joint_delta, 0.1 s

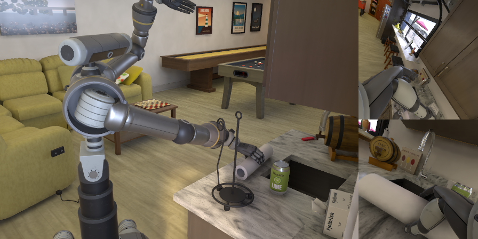R joints 68 -5 -88 33 8 -67 122, 752 -39 34, 49 -3 -87, 57 -74 34, 56, tips 14 5 105, 17 75 105, 3 73 105, -11 72 102, -24 74 91. L joints 111 48 -35 93 -89 89 -77, 465 184 713, 22 -93 -29, -94 -28 17, 81, tips 13 10 103, 18 -89 104, 3 -89 105, -11 -90 102, -24 -88 86. Torso joints 323. Camera 74 -1118 664, 26 91 -33, 96 -27 1

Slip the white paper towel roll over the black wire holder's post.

R504505503520501485498484t500514499i500494500m500496500r500497500l500499501
